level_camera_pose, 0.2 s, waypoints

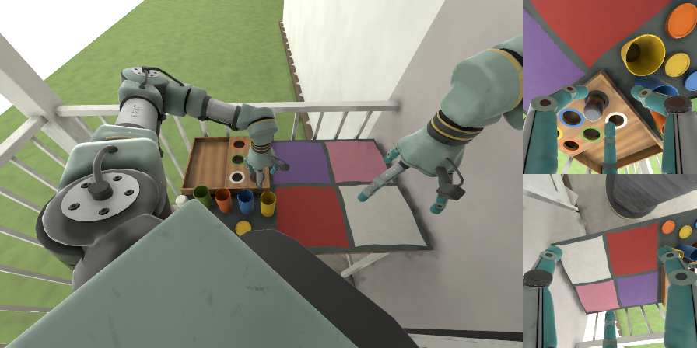R 293 361 240, 0 100 0, -75 0 66, 142, tips 0 -82 147, 71 41 147, -71 41 147. L 0 575 428, 0 100 2, -12 2 -99, 71, tips 0 43 147, 38 -22 146, -38 -22 146. Base. Head 41 53. Camera 702, 0 80 60, 100 0 0
R573590310500600500425500566142t500500500i500500500m500500500 L500644357500600502488502401071t500500500i500500500m500500500 B500500500 E500500

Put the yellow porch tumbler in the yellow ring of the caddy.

L505644341501600504478504402071 E499500
